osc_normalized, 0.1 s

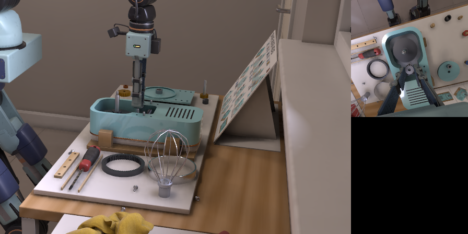R 452 -89 868, -1 0 -100, 4 100 0, 26. Base. Camera 687 -1519 1366, -8 93 -35, 99 11 6

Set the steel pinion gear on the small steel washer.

[-0.002, 0.000, -0.015, 0.000, 0.000, 0.000, 0.70, 0.000, 0.000, 0.000]
